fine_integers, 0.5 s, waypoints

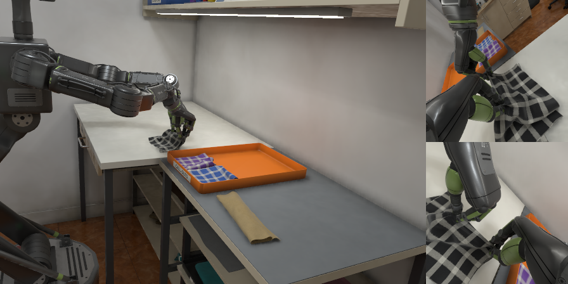R 602 -130 866, 1 -2 -100, 98 22 1, 0, tips 16 35 125, 25 51 126, 8 48 126, -10 43 56, -22 42 51. L 597 -25 862, 0 -2 -100, 0 100 -2, 0, tips 15 -37 125, 22 -50 126, 4 -50 126, -10 -43 56, -22 -42 51. Base. Camera 68 -1512 1318, 42 86 -30, 91 -42 7
60201,-12969,86586,19514,24374,-86,0,1561,3540,12486,2512,5115,12602,754,4840,12613,-1039,4323,5561,-2190,4168,5069,59671,-2477,86151,-13,-31396,257,0,1499,-3688,12530,2233,-5014,12562,408,-4984,12641,-1050,-4307,5577,-2197,-4179,5104,0,0,0

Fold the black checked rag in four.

59771,-17023,86326,19695,24240,-147,0,1768,5750,11581,2056,3867,12050,472,3685,11966,-1061,4357,5533,-2136,4137,5123,59756,-5863,83931,-31,-31407,108,25,1755,-6152,11563,1979,-3726,12006,446,-3764,11910,-1025,-4277,5577,-2125,-4094,5168,-6,-10,2
